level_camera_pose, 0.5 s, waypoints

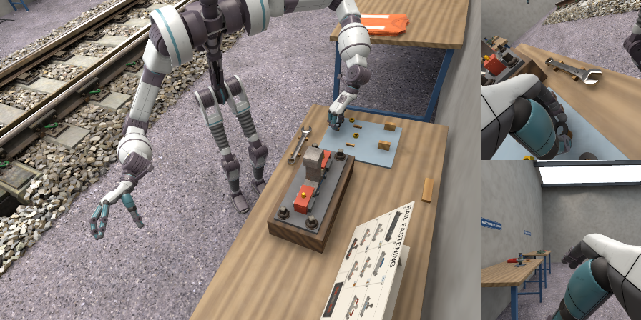R -562 837 556, 15 60 -79, -61 -57 -55, 119, tips 21 -14 152, 30 130 154, 6 130 155. L 313 1057 1205, 1 100 0, 74 0 67, 25, tips 22 -34 153, 30 -79 155, 6 -81 155. Base. Camera 1112, -12 71 69, 99 17 0
R359709389515560421439443445119t500500500i500500500m500500500 L578764551501600500574500567025t500500500i500500500m500500500 B500500500

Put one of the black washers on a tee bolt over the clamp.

L553740525501598481548516586010t501490497i500508498m500504499
